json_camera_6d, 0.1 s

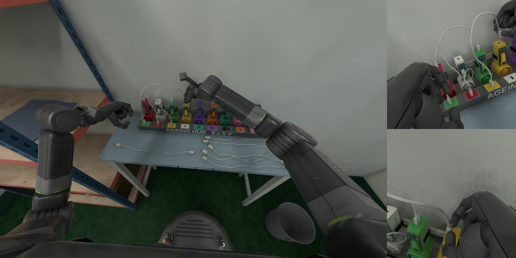R -45 -151 662, -52 45 73, 9 -82 56, 1, tips 18 35 106, 19 57 108, 7 45 62, -10 43 56, -22 41 51. L -266 -37 548, 40 44 81, -8 89 -45, 13, tips 18 -28 107, 18 -67 108, 6 -44 74, -10 -40 67, -21 -39 60. Base. Camera 580, 0 -65 -76
{"right": {"position": [-0.045, -0.151, 0.662], "rotation": [-0.850, -0.356, -0.389, 0.086, -0.821, 0.564], "gripper": 0.001, "thumb": [0.018, 0.035, 0.106], "index": [0.019, 0.057, 0.108], "middle": [0.007, 0.045, 0.062], "ring": [-0.010, 0.043, 0.056], "little": [-0.022, 0.041, 0.051]}, "left": {"position": [-0.266, -0.037, 0.548], "rotation": [0.915, -0.111, -0.388, -0.082, 0.890, -0.448], "gripper": 0.013, "thumb": [0.018, -0.028, 0.107], "index": [0.018, -0.067, 0.108], "middle": [0.006, -0.044, 0.074], "ring": [-0.010, -0.040, 0.067], "little": [-0.021, -0.039, 0.060]}, "base": [0.000, 0.000, 0.000]}

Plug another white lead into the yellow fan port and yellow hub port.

{"right": {"position": [-0.043, -0.153, 0.677], "rotation": [-0.844, -0.360, -0.398, 0.087, -0.824, 0.560], "gripper": 0.000, "thumb": [0.020, 0.053, 0.094], "index": [0.022, 0.040, 0.097], "middle": [0.007, 0.045, 0.062], "ring": [-0.011, 0.042, 0.056], "little": [-0.021, 0.041, 0.051]}, "left": {"position": [-0.264, -0.037, 0.549], "rotation": [0.916, -0.111, -0.387, -0.082, 0.890, -0.449], "gripper": 0.012, "thumb": [0.017, -0.027, 0.107], "index": [0.018, -0.067, 0.108], "middle": [0.006, -0.044, 0.074], "ring": [-0.010, -0.040, 0.067], "little": [-0.021, -0.039, 0.060]}, "base": [0.000, 0.000, 0.000]}
